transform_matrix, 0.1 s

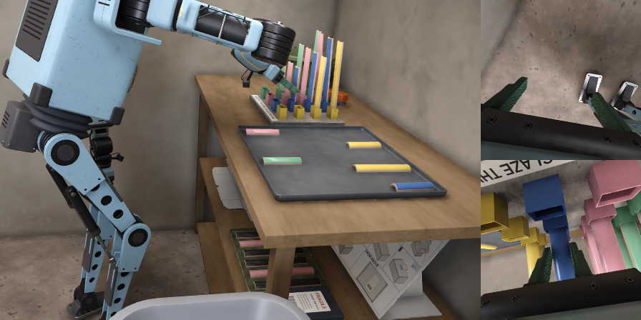R 587 -252 921, 74 -36 -57, 44 90 0, 31. L 143 322 378, 1 0 -100, 1 -100 0, 110. Base. Camera -475 -1332 1287, 58 72 -39, 80 -60 7
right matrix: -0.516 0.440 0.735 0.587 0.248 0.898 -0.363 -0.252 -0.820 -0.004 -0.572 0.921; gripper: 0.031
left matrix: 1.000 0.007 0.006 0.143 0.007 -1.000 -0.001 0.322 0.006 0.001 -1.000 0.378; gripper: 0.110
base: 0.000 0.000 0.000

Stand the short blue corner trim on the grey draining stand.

right matrix: -0.522 0.440 0.731 0.588 0.251 0.898 -0.361 -0.252 -0.815 -0.005 -0.579 0.920; gripper: 0.041
